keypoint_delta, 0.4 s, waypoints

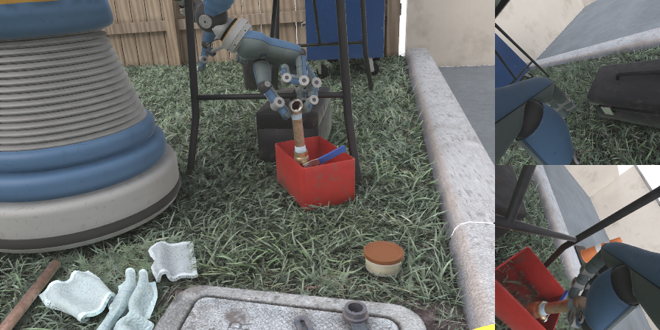R 96 296 1168, 23 90 -37, 94 -11 32, 21, tips 25 53 197, 42 95 199, 10 104 199, -18 69 90. L -114 249 1796, 0 100 0, -87 0 -49, 154, tips 26 17 196, 37 -167 198, 7 -168 200, -22 -169 194. Camera 561, -3 35 93, 100 8 0

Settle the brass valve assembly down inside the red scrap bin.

R499563492514500508487502498t500528490i498487495m501483493r500500500
